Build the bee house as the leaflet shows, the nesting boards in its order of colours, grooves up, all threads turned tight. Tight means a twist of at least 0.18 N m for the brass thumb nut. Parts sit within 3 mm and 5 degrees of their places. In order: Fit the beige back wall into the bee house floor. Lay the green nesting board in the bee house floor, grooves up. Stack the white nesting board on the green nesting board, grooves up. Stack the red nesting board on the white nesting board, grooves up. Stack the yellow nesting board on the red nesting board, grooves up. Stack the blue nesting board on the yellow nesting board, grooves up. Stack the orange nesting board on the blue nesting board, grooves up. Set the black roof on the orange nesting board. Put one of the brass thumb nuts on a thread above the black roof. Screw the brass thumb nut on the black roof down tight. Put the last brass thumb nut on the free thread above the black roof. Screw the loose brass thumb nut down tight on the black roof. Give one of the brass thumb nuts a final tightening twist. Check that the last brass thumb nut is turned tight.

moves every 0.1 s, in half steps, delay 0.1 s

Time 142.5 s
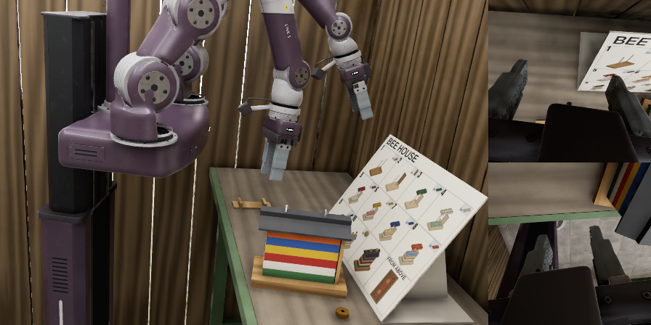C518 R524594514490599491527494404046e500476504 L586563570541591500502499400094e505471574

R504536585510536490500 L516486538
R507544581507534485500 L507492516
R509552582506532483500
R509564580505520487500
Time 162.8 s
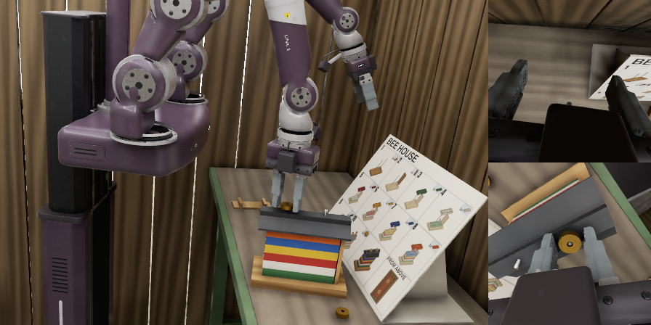C518 R531598480501600500408501540034e503477481 L591560579542591501502500400094e506472577

R498498500498398500500
R498498500500398500500
R498498500500398500500
R498500500498398500500
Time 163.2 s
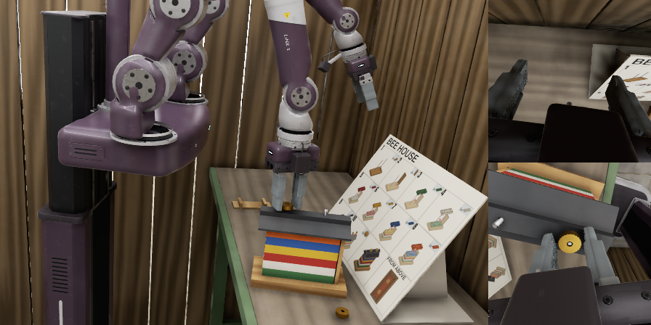C518 R531598480501600500407501464034e503477481 L591560579541591501502500400094e506472577

R498500500498398500500
R498498502500398500500
R498498502500398500500
R498498500498398500500
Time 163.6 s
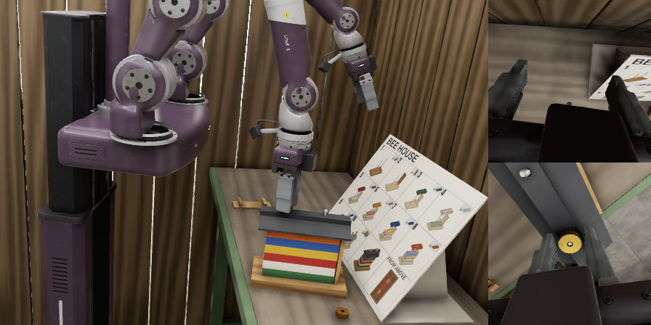C518 R531598480501600501469501405034e503477481 L591560579541591501502500400094e506472577

R498498500498398500500
R498498500498398500500
R498498500500398500500
R498498500500398500500
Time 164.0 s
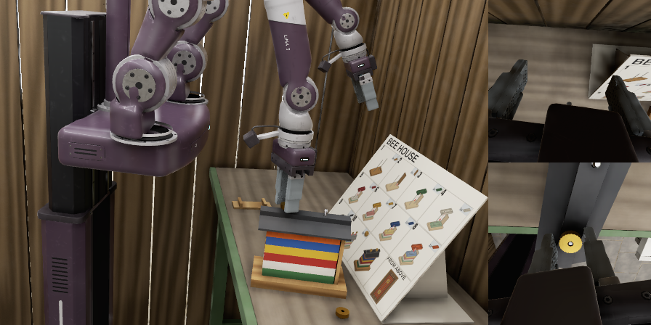C518 R531598480501600500545500411034e503477481 L591560579542591501502500400094e506472577

R498498500498398500500
R498498500498398500500
R498498500498398500500
R496500499500398500500
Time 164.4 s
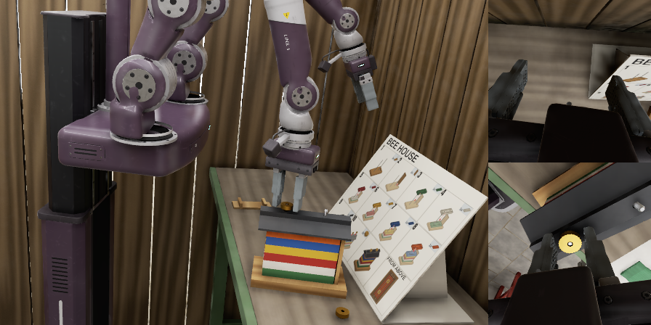C518 R531597480501600500595500469034e502477481 L591560579541591501502500400094e506472577

R496500499500398500500
R498498500500398500500
R500498500498398498500
R498498500498398498500e506496499 Le502502500
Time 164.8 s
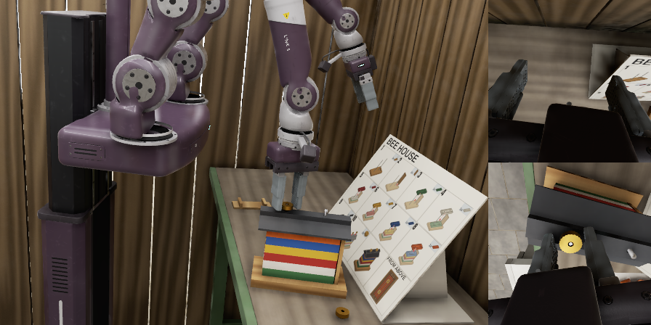C518 R531598480500600500589500545034e502477481 L591560579542591501502500400094e506472577

R498498500500398500500
R498498500500404500500
R498498500500442500500
R498498500500480500500
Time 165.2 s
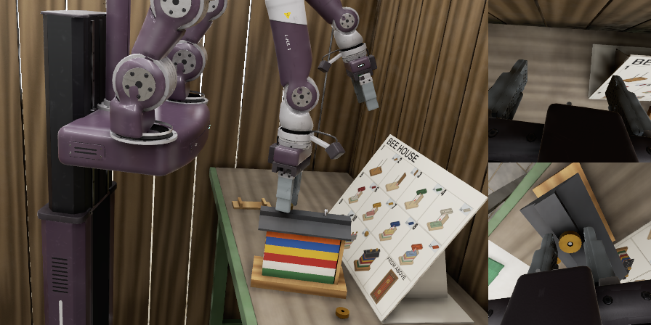C518 R531597480500600500541499591034e503476481 L591560579542591501502500400094e506472577

hold
hold
R498498500500502498467
hold
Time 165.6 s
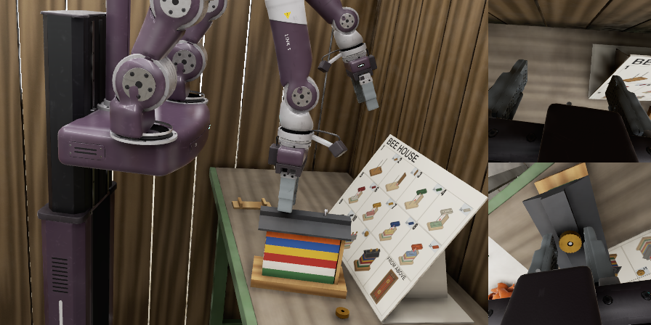C518 R531597480500600500525500597034e503476481 L591560579542591501502500400094e506472577

R498500502500500500500
hold
R498500500500508500500
R498500500500546500500
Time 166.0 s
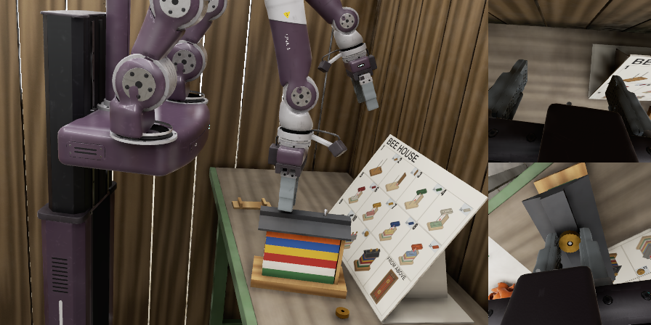C518 R531597480501600500525499597025e503476481 L591560579542591501502500400094e506472577

R498500500500588500500
R498500500502606500500
R498500500502608500500
R498500500500608500500
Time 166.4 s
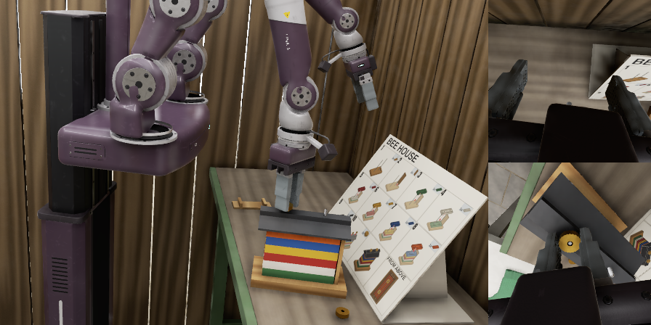C518 R531597480501600500572499569025e503476481 L591560579542591501502500400094e506472577

R498500500500610500500
R498500500502610500500
R498500500502610500500
R498500500502610500500
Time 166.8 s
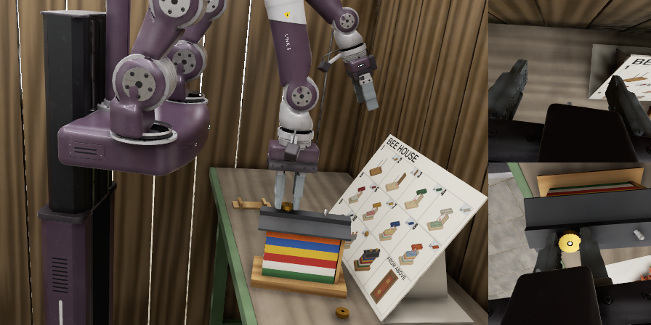C518 R531597480501600500600499492025e503477481 L591560579542591501502500400094e506472577

R498500500500608500500
R498500500500608500500
R498500500502610500500
R498500500502610500500
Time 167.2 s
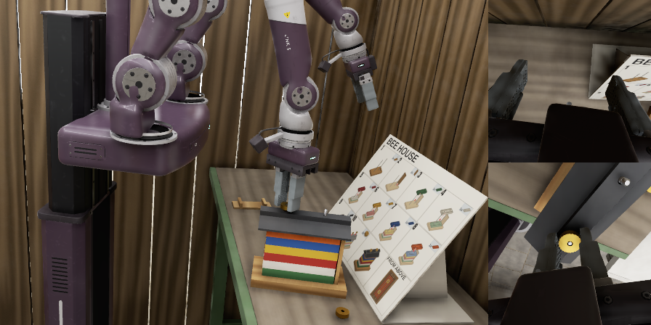C518 R531597480501600500561499421025e503477481 L591560579542591501502500400094e506472577

R498500500502608500500
R498500500502608500500
R498500500502610500500
R498500500502610500500
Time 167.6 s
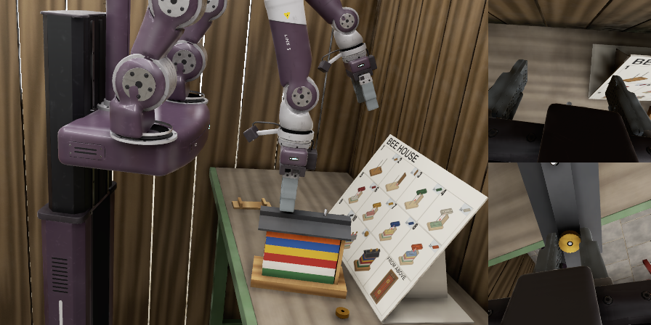C518 R531598480500600500483500402025e503477481 L591560579542591501502500400094e506472577

R498500500502608498500
R498500500500608498500
R498500500500610500500
R498500500502610500500
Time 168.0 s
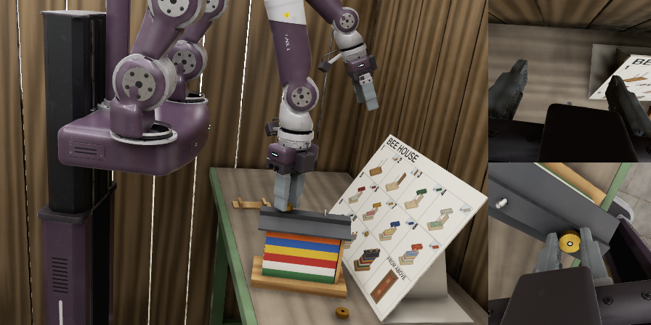C518 R531598480501600500421501438025e503477481 L591560579542591501502500400094e506472577

R498500500502608500500
R498500500500608500500
R498500500500610500500
R498500500500610500500
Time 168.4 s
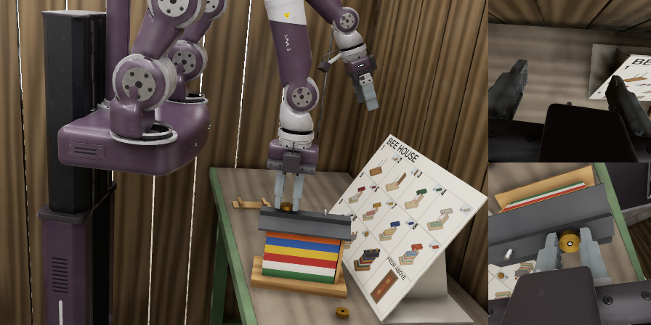C518 R531598480500600500404500527025e503477481 L591560579542591501502500400094e506472577

R498500500500608500500
R498500500500608500500
R498500500500602500500
R498500500500564498500
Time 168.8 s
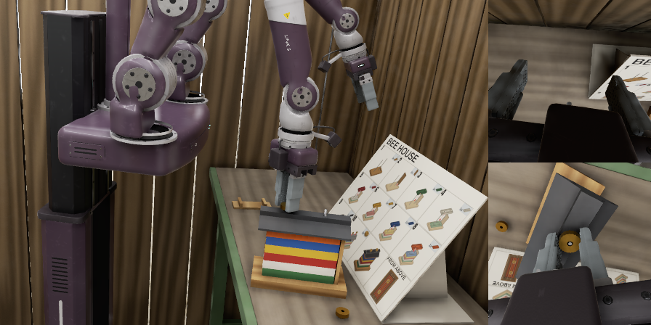C518 R531598480500600500456500590025e503477481 L591560579542591501502500400094e506472577

hold
hold
R498500500500500500500
R498500500500500500510
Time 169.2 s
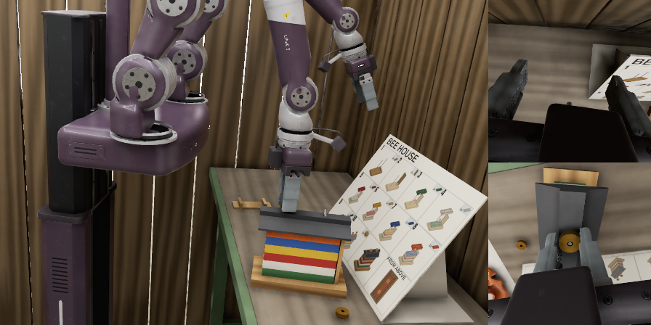C518 R531598480501600500483500599025e503477481 L591560579542591501502500400094e506472577

R498500500500500500508
R498500500500492500500
R498498502500456500500
R498498502500418500500
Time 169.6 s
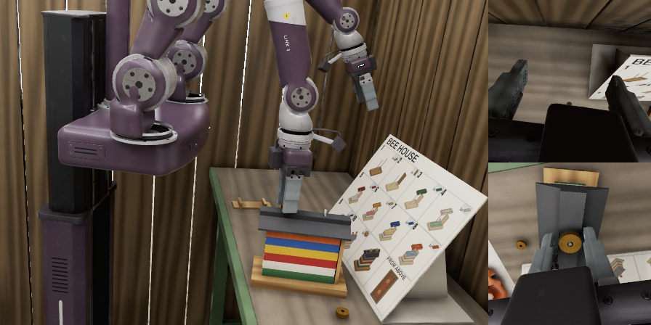C518 R531598480501600500480500598033e503477481 L591560579541591501502500400094e506472577

R498498500500402500500
R498498500500398500500
R498498500498398500500
R496500499498398500500
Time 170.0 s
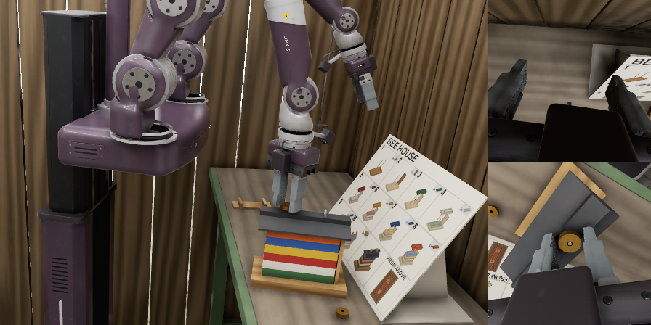C518 R531598480501600501422500563033e503477481 L591560579542591501502500400094e506472577

R496500499500398500500
R498498500500398500500
R500498500500398500500
R498498500500398500500
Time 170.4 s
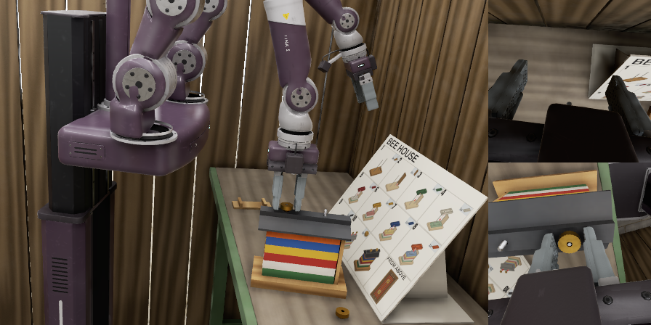C518 R531598480501600500401501490033e502477481 L591560579542591501502500400094e506472577

R498498500498398500500
R498498500498398500500
R498498502500398500500
R498498500500398500500
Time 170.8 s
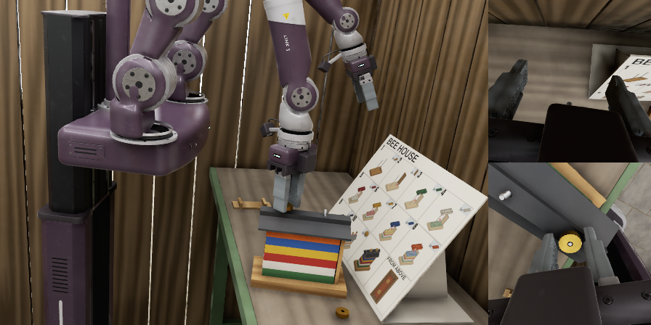C518 R531598480501600500437500422033e502477481 L591560579542591501502500400094e506472577

R498500500498398500500
R498500500498398500500
R498498500500398500500
R498498500500398500500
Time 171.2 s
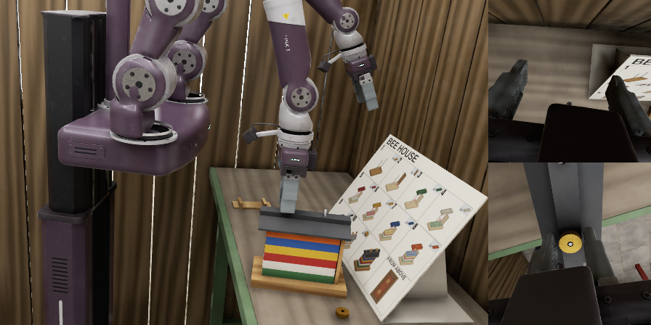C518 R531598480501600500510500401033e502477481 L591560579542591501502500400094e506472577

R498498500498398500500
R498498500498398500500
R498498500500398500500
R498500500500398500500
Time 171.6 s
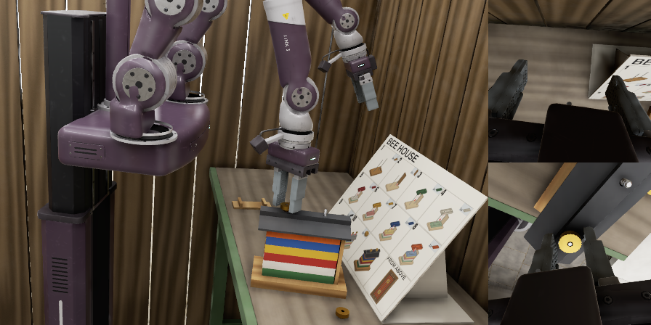C518 R531598480501600500577500437033e502477481 L591560579542591501502500400094e506472577

R498500500498398500500
R496498499498398500500
R496498501500398500500
R498498502500398500500
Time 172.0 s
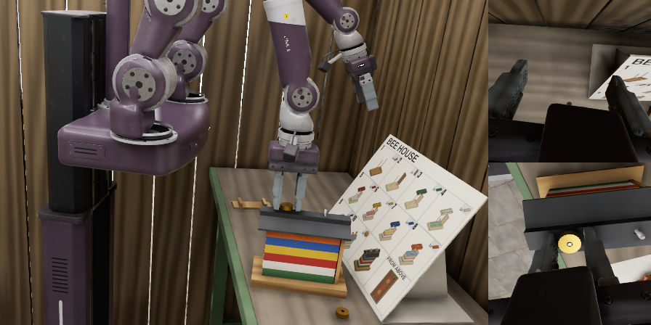C518 R531598480500600500600500510033e502477481 L591560579541591501502500400094e506472577

R498498500500398498500
R498498500500398498500
R498500500498398500500
R498500500498404500500
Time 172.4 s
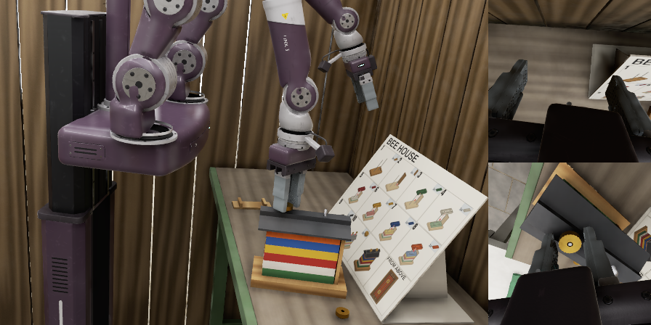C518 R531598480501600501563499577033e502477481 L591560579542591501502500400094e506472577

R498498500500442500500
R498498500500480500500
hold
hold
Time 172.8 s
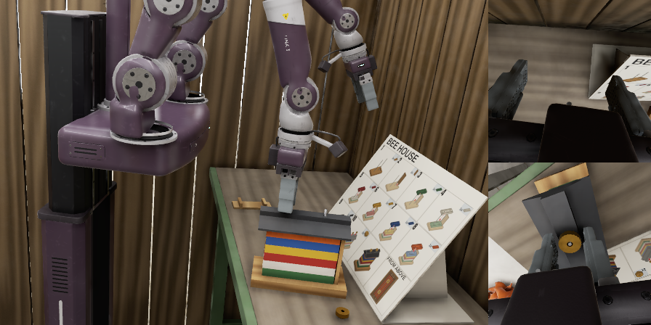C518 R531598480500600500522500598033e502477481 L591560579542591501502500400094e506472577

R498498500500502498467
hold
hold
hold
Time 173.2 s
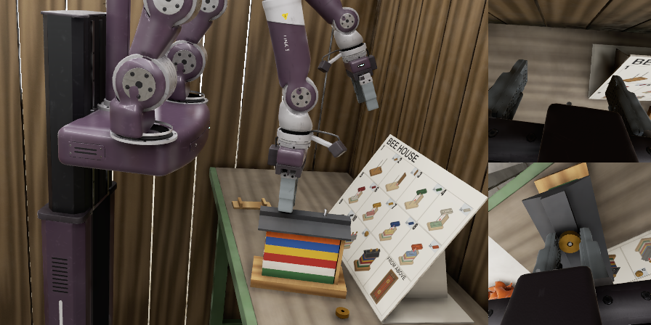C518 R531598480501600500522500597025e502477481 L591560579542591501502500400094e506472577

R498498500500526500500
R498498500502570500500
R498498502502598500500
R498498502502608500500
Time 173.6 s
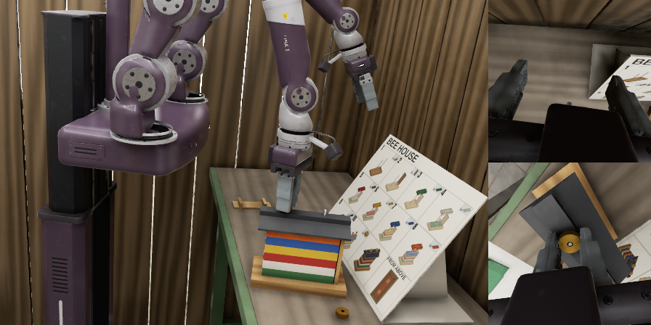C518 R531598480501600500546500589025e502477481 L591560579541591501502500400094e506472577

R498498500502610500500
R498498500502608500500
R498498500500608500500
R498498500500610500500
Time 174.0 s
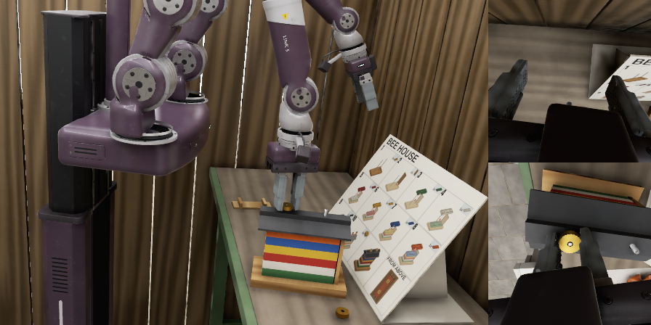C518 R531598480501600500599499516025e502478481 L591560579542591501502500400094e506472577

R498498500500610500500
R498498500502608500500
R498498500502608500500e508498500 Le502502500
R498498500502610500500
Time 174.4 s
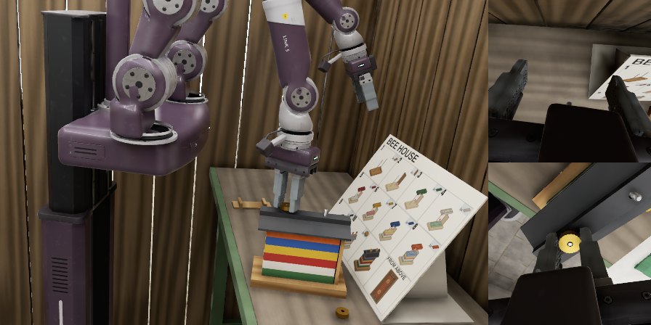C518 R531598480501600500578500437025e502478481 L591560579541591501502500400094e506472577

R498498502500610500500
R498500502502608500500
R498500500502608500500
R498500500502610500500
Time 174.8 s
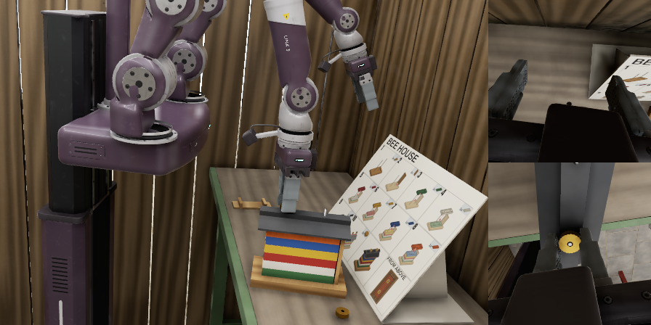C518 R531598480501600500516500401025e503477481 L591560579541591501502500400094e506472577

R498500500502610500500
R498500500502610500500
R498500500502610498500
R498500500500608498500
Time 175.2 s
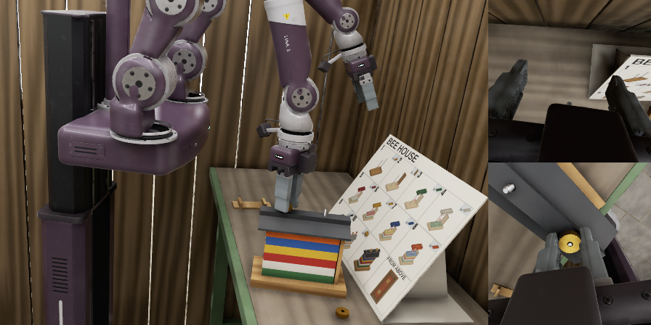C518 R531598480500600500429500429025e503477481 L591560579542591501502500400094e506472577

R498500500500608500500
R498500500502610500500
R498500500502610500500
R498500500500608500500
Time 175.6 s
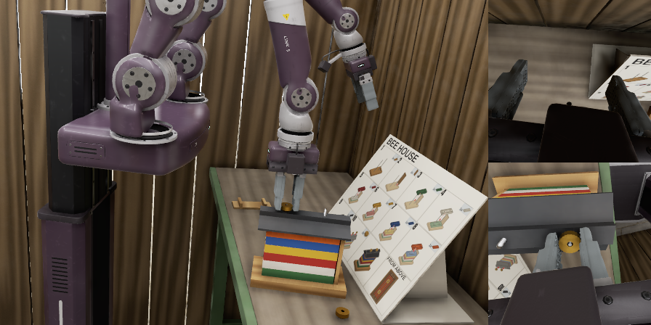C518 R531598480500600501400500505025e503477481 L591560579542591501502500400094e506472577

R498500500500608500500
R498500500500608500500
R498500500500610500500
R498500500502610500500
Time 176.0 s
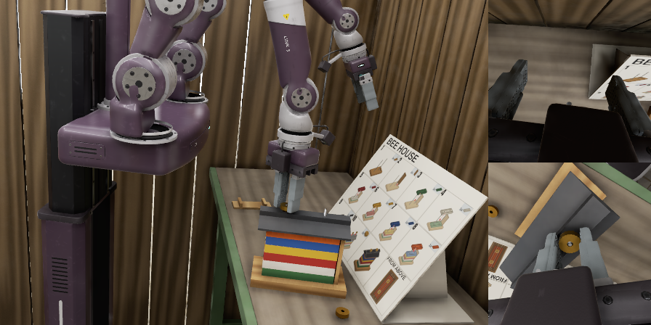C518 R531598480500600500436500577025e503477481 L591560579542591501502500400094e506472577

R498500500502584500500
R498500500500540500500
hold
hold
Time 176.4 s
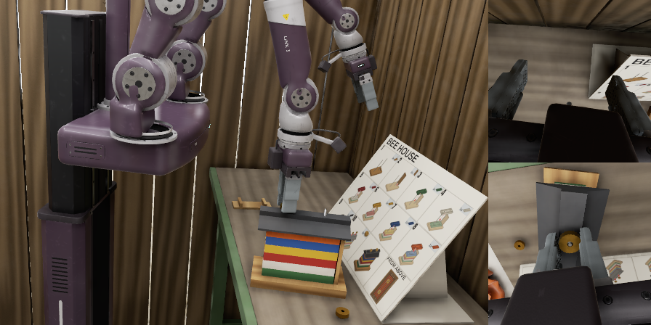C518 R531598480500600500480500598025e503477481 L591560579542591501502500400094e506472577

hold
R498500500500500500510
R498498500500500500508
hold
hold
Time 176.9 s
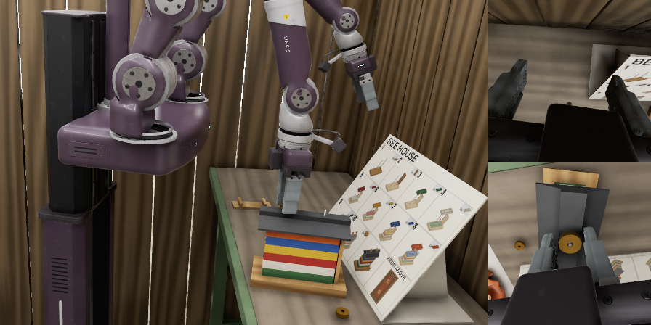C518 R531598480500600501481500598034e503477481 L591560579542591501502500400094e506473577

R498500500500476498500
R498500500498434498500
R498498500498408500500
R498498502500400500500
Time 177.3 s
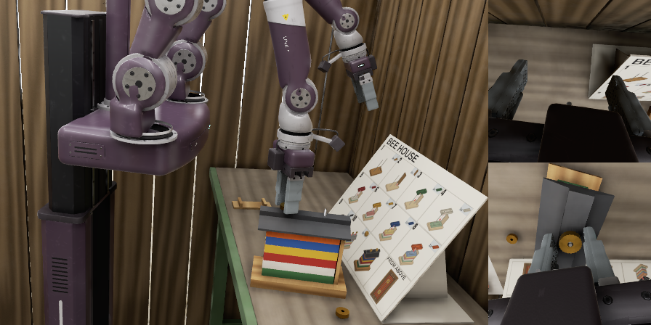C518 R531598480501600500458500591033e502477481 L591560579542591501502500400094e506472577

R498498502500398500500
R498498500498398500500
R498498500498400500500
R498498500500400500500
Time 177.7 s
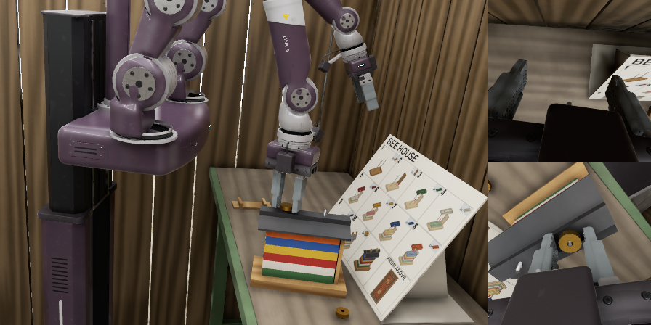C518 R531598480501600500407501536033e502477481 L591560579541591501502500400094e506472577

R498500500500398500500
R498500500500398500500
R498498500500398500500
R498498500498400500500
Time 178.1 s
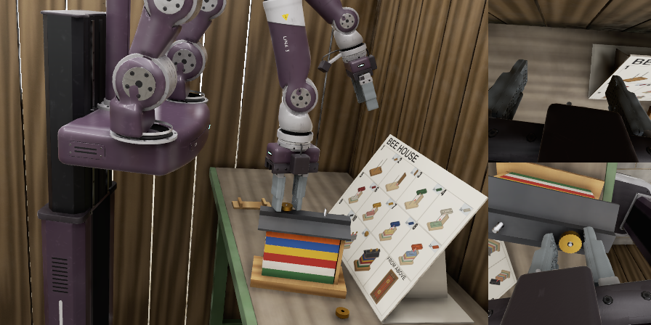C518 R531598480501600500405501469033e502478481 L591560579542591501502500400094e506472577

R498498500498400500500
R498498500500398500500
R498498500500422500500
R498498500498464500500
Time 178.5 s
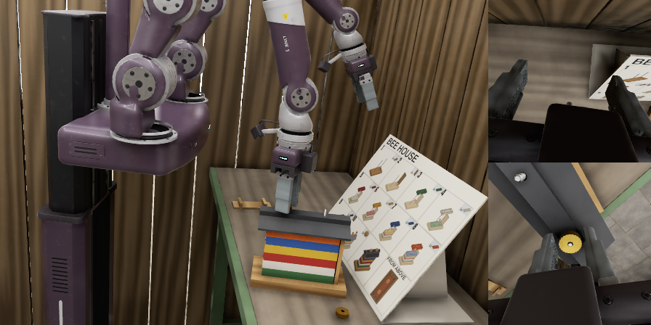C518 R531598480501600501463501407033e502478481 L591560579542591501502500400094e506472577

hold
R498498502500500500500
hold
hold
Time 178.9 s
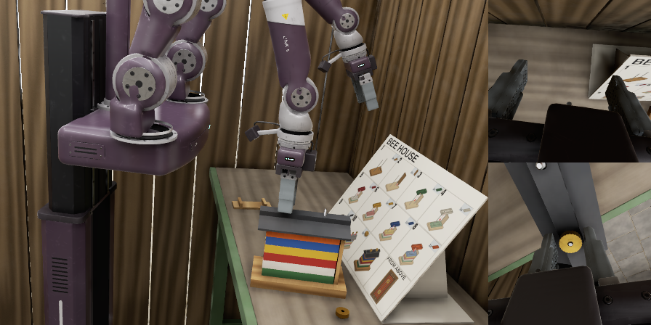C518 R531598480501600500478500402033e502477481 L591560579542591501502500400094e506472577

R498500500500500500467
hold
R498498500
R498498500
R498498500500524500500
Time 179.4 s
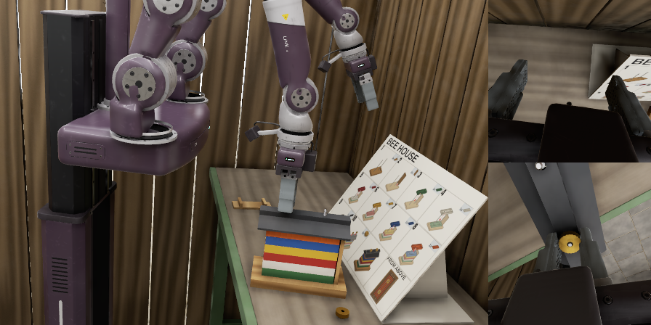C518 R531598480501600500478500402025e502478481 L591560579542591501502500400094e506472577

R498498500500564500500
R498498500500590500500
R498498500502600500500
R498498500502600500500
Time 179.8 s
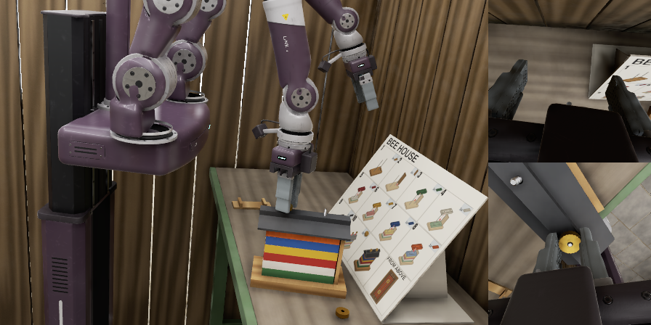C518 R531598480501600500441500420025e502478481 L591560579542591501502500400094e506472577

R498498500500600500500e508496500 Le502502500
R498498500500600500500
R498498502500600500500
R498498502500600500500
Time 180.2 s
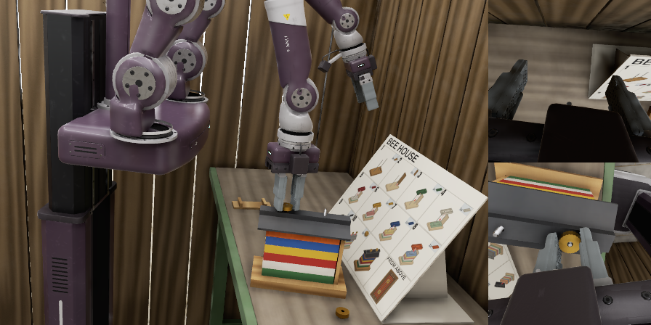C518 R531598480500600500401500484025e503477481 L591560579542591501502500400094e506473577

R498498500500602498500
R498498500502602498500
R500498500502600500500
R500498500500600500500
